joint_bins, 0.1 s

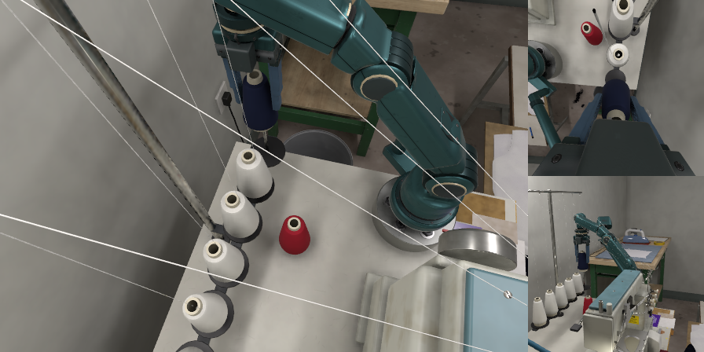R joints 43 31 35 0 113 -88, 196 -239 1012, 0 0 -100, 71 -71 0, 51. Camera 321 96 1424, -15 -44 -89, -88 47 -9

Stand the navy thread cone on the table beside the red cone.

128 128 128 128 128 128 131
